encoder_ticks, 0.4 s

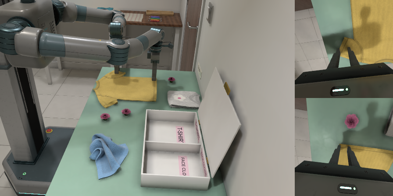R joints 82 -4 -87 62 -99 89 -115, 665 117 20, 0 0 -100, 0 -100 0, 28. L joints 71 44 -79 133 78 -97 87, 437 183 20, 0 0 -100, 0 -100 0, 31. Torso joints 612. Base. Camera 659 -1222 723, -2 84 -54, 100 4 4
2982,2002,1059,2748,923,3064,742,28,2855,2549,1146,3564,2936,941,3040,31,612,0,0,2048

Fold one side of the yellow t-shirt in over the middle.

2979,2001,1057,2744,921,3061,740,28,2842,2550,1138,3558,2917,949,3033,31,612,0,0,2048
